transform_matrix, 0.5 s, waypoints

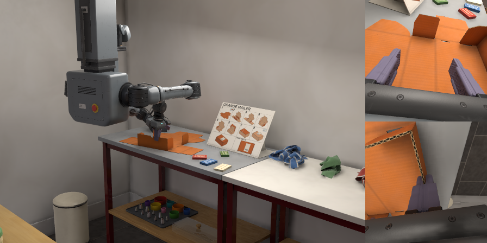R 435 -41 71, 2 14 -99, -100 -2 -2, 2. L 624 49 81, 1 -92 -39, -100 -1 -1, 86. Base. Camera -1683 -1734 790, 80 56 -22, 58 -82 0
right matrix: 0.027 -0.999 0.021 0.435 -0.990 -0.024 0.137 -0.041 -0.136 -0.024 -0.990 0.071; gripper: 0.002
left matrix: -0.002 -1.000 0.011 0.624 -0.388 -0.009 -0.921 0.049 0.922 -0.006 -0.388 0.081; gripper: 0.086
base: 0.000 0.000 0.000

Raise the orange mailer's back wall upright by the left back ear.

right matrix: 0.010 -1.000 0.013 0.433 -0.990 -0.008 0.144 -0.040 -0.143 -0.015 -0.990 0.061; gripper: 0.000
left matrix: 0.009 -1.000 0.017 0.627 -0.383 -0.019 -0.924 0.051 0.924 0.002 -0.383 0.039
